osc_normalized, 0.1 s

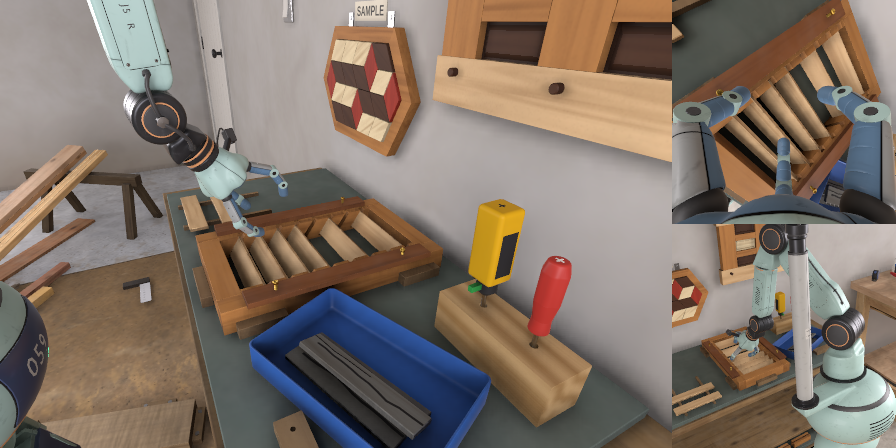R 431 185 890, 59 14 -79, 40 -91 14, 85, tips 0 -50 147, 44 25 146, -44 25 146. Base. Camera 268 -468 1207, 39 79 -47, 90 -44 0

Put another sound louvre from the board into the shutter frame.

[-0.025, 0.112, -0.002, 0.036, 0.121, 0.017, -0.19, 0.000, 0.000, 0.000, 0.000, 0.000, 0.000, 0.000, 0.000, 0.000, 0.000, 0.000, 0.000]
